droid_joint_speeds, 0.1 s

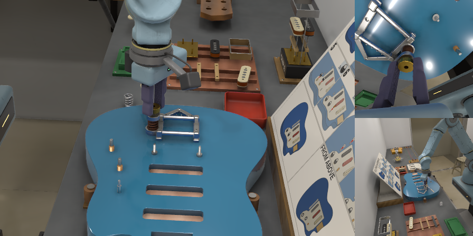R joints 19 27 24 121 -29 41 -140, 478 -1 100, -1 0 -100, -54 -84 0, 22. Torso joints 525. Base. Camera 525 -871 583, 0 87 -50, 100 2 4

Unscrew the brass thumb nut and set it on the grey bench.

[0.00, 0.00, 0.00, 0.00, 0.00, 0.00, 0.00, 0.82, 0.000, 0.000, 0.000, 0.00]
